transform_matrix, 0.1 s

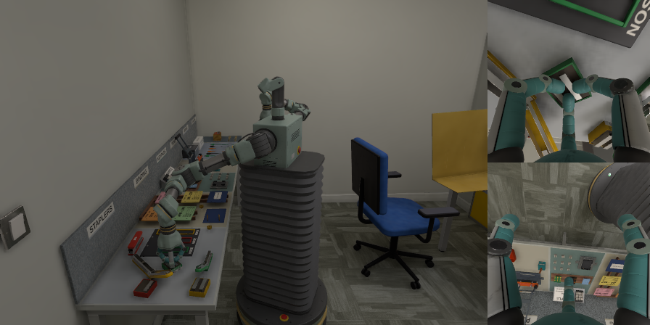R 241 -422 312, 0 0 -100, 0 100 0, 142, tips 0 -82 147, 71 41 147, -71 41 147. L 248 642 20, 0 0 -100, -37 -93 0, 13, tips 0 14 132, 12 -7 132, -12 -7 132. Base. Camera -468 1457 799, 40 -85 -33, -91 -42 -3
right matrix: -1.000 0.000 -0.003 0.241 0.000 1.000 -0.001 -0.422 0.003 -0.001 -1.000 0.312; gripper: 0.142; thumb: 0.000 -0.082 0.147; index: 0.071 0.041 0.147; middle: -0.071 0.041 0.147
left matrix: 0.929 -0.369 0.000 0.248 -0.369 -0.929 -0.002 0.642 0.001 0.002 -1.000 0.020; gripper: 0.013; thumb: 0.000 0.014 0.132; index: 0.012 -0.007 0.132; middle: -0.012 -0.007 0.132
base: 0.000 0.000 0.000

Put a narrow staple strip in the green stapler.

right matrix: -1.000 0.000 -0.003 0.240 0.000 1.000 -0.001 -0.422 0.003 -0.001 -1.000 0.312
left gripper: 0.011; thumb: 0.000 0.015 0.132; index: 0.011 -0.006 0.132
